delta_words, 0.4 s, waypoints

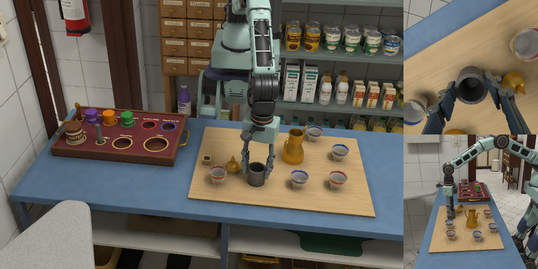R 164 841 1003, -1 100 0, -93 0 36, 54. Base. Camera 904, 0 58 82, 100 0 0

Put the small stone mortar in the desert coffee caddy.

R left 32 up 60 away 13 cw 1 close 10 B500500500
